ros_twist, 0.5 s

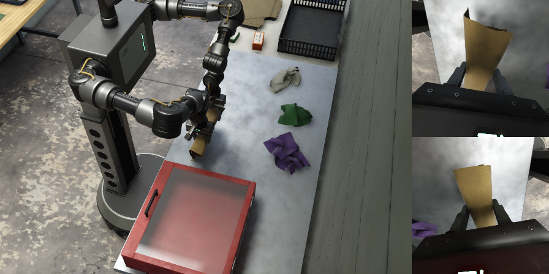R 451 -84 109, -1 14 -99, -100 -4 0, 51. L 446 54 109, 1 -14 -99, 100 4 0, 59. Base. Camera 928 -1167 1545, -25 59 -77, 93 36 -3

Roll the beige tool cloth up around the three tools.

right_twist: {linear: {x: -0.081, y: -0.003, z: -0.052}, angular: {x: 0.00, y: 0.00, z: 0.00}}
right_gripper: {position: 0.049}
left_twist: {linear: {x: -0.080, y: -0.003, z: -0.054}, angular: {x: 0.00, y: 0.00, z: 0.00}}
left_gripper: {position: 0.055}
cmd_vel: {linear: {x: 0.000, y: 0.000}, angular: {z: 0.000}}
